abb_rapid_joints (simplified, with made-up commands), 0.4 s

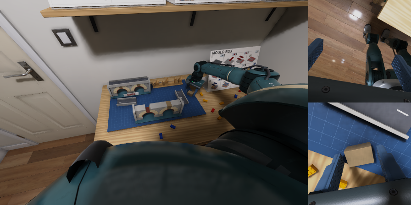R joints 57 61 -75 58 84 -71 -116, 474 -530 865, 0 0 -100, 93 37 0, 53. L joints 147 75 -121 130 -64 101 -127, 300 301 1193, 0 0 -100, 0 -100 0, 110. Torso joints 485. Base. Head -26 50. Camera 98 -34 1408, 57 -28 -77, -44 -90 0
T_ROB_R: MoveAbsJ [57.5,60.9,-74.5,58.0,84.1,-70.7,-116.1], v10, fine, tool0;
T_ROB_R: g_MoveTo 53.2;
T_ROB_L: MoveAbsJ [147.3,75.4,-120.6,129.7,-63.7,101.0,-126.9], v10, fine, tool0;
T_ROB_L: g_MoveTo 110.0;
Set_torso [485.2];
Set_base [0.0,0.0,0.0];
Set_head [-26.4,50.2];

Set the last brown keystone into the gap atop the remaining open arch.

T_ROB_R: MoveAbsJ [57.0,60.4,-74.5,57.4,84.0,-70.1,-116.3], v20, fine, tool0;
Set_base [0.0,-0.1,0.0];
Set_head [-26.4,50.1];
